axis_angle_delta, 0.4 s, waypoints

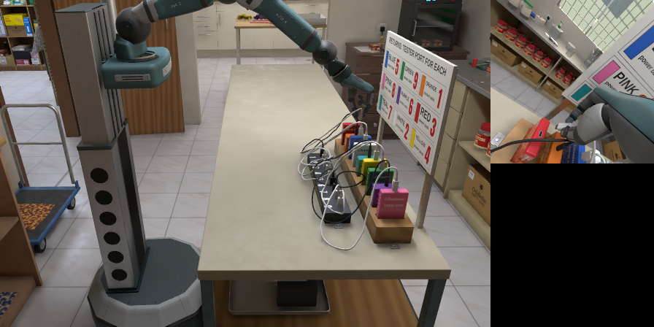R 798 -156 175, 9 -2 -100, 97 -23 9, 2, tips 15 35 125, 16 57 126, 7 45 62. Base. Camera 371 -1413 639, 3 89 -45, 100 -4 -1

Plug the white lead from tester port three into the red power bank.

position: 0.0 -0.4 -1.4; rotation: -0.16 -0.94 0.30 0.2; gripper: 0.0; thumb: 0.1 1.1 -0.3; index: 0.1 -1.0 -0.3; middle: 0.0 0.1 0.0
base: 0.0 0.0 0.0
